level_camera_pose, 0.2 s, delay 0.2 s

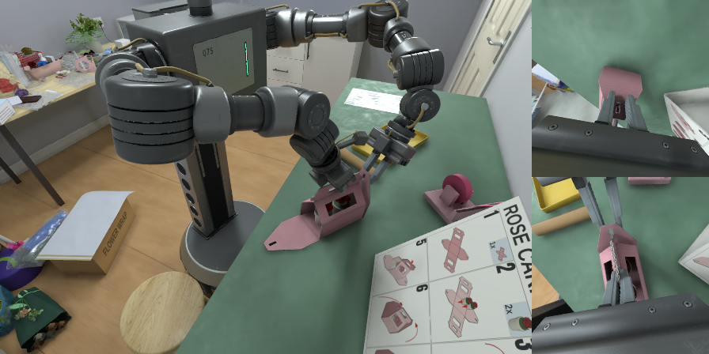R 179 469 480, 44 87 24, 48 0 -88, 3. L 263 478 525, -44 86 -24, 48 0 -88, 19. Base. Camera 585, -1 67 74, 100 2 0
R545617370544587524548500412003 L566620381456586476548500412019 B500500500

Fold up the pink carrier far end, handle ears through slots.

R545618370543587524548500412004 L564620380456586476548500412019
